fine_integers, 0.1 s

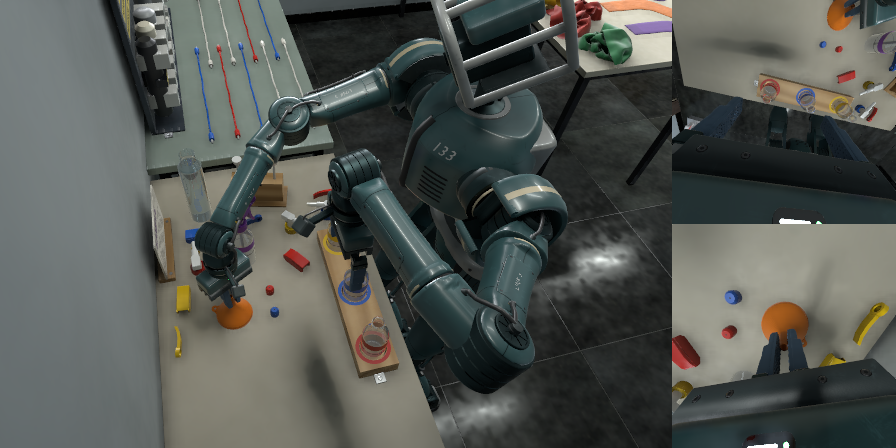R 545 29 67, -4 7 -100, 87 50 0, 12. L 331 166 352, 0 0 -100, 0 -100 0, 110. Base. Camera 520 656 1087, -20 -60 -78, -96 27 4
54475,2932,6726,-15404,-26537,-667,1171,33147,16607,35203,31412,-7,-2,11000,0,0,0

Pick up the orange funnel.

54471,2951,6737,-15433,-26605,-631,874,33148,16611,35203,31413,-9,-8,11000,-7,0,0
